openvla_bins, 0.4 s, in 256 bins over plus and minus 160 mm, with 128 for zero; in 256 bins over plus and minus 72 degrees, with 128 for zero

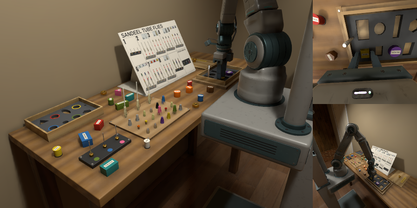R 315 -142 1216, 3 89 46, 61 -38 69, 34. Base. Camera 480, -3 -89 -46

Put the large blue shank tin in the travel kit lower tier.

100 106 81 128 131 130 113 128 128 128
